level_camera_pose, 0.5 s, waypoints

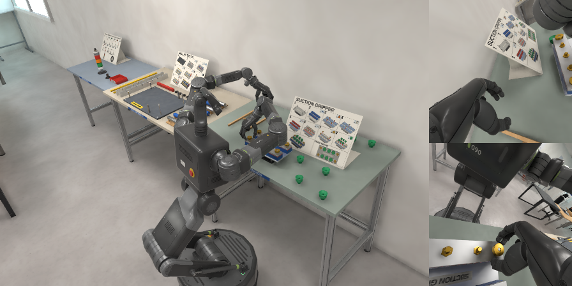R 92 1116 1707, 0 100 -1, -98 0 -22, 37, tips 15 21 124, 24 72 126, 7 73 125, -10 41 66, -21 39 59. L 207 1023 1946, 1 100 -1, -97 1 24, 47, tips 15 -16 124, 24 -77 125, 6 -77 125, -10 -41 66, -22 -40 59. Base. Camera 2066, -6 55 83, 99 11 0
R523779677500600499402500478037t500500500i500500500m500500500r500500500l500500500 L552756737501600499403501524047t500500500i500500500m500500500r500500500l500500500 B500500500

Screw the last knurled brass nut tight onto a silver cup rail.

R523779677500600499402500478008t500510500i500489500m500489500l499500500 Lt501500500
